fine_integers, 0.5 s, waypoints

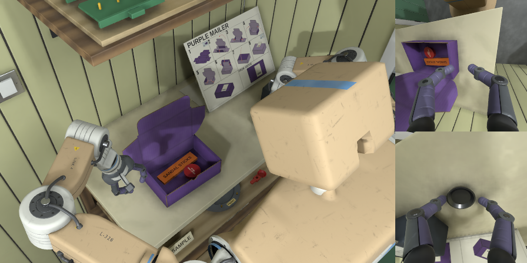R 494 -426 16, 20 -6 -98, 30 95 1, 62, tips 0 -37 146, 0 42 146. L 450 181 164, 1 -34 -94, -2 94 -34, 27, tips 0 22 146, 0 -22 147. Base. Camera -140 397 1053, 54 -41 -74, -60 -80 0
49377,-42638,1598,4528,28940,-412,6243,0,-3703,14595,0,4200,14644,44970,18056,16422,-359,30897,-5449,2663,0,2166,14577,0,-2156,14711,0,0,0

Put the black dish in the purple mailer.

49296,-42611,1425,4537,28965,-454,5613,0,-2949,14609,0,4331,14646,44981,18044,16430,-361,30897,-5443,2709,0,2176,14578,0,-2251,14759,7,15,-5
